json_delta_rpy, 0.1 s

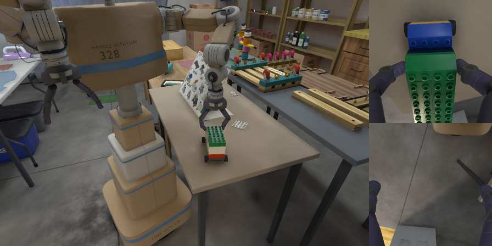R 318 -262 306, 0 0 -100, 0 100 0, 126, tips 0 -74 146, 0 74 147. L 411 217 103, 1 -1 -100, 56 83 0, 56, tips 0 37 145, 0 -36 145. Base. Camera 953 -291 604, -70 46 -54, 57 82 -3

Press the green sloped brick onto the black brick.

{"right": {"position": {"x": 0.6, "y": 0.3, "z": -0.1}}, "left": {"position": {"x": 0.2, "y": 0.4, "z": 2.3}, "grip": 0.33}}
